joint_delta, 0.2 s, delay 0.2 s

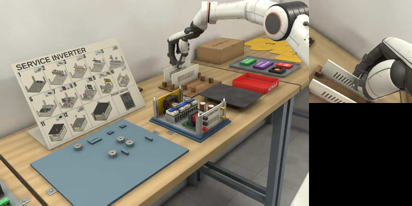R joints 28 52 46 10 50 -46, 855 -331 81, 11 -1 -99, 99 -10 11, 0, tips 21 57 176, 33 76 178, 9 77 178, -14 57 89, -30 56 81. Torso joints 425. Base. Camera 58 753 512, 60 -68 -42, -77 -64 -7

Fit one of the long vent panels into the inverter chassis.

R501451502504579429500t502514496i499494498m500495497r500501493l500502494
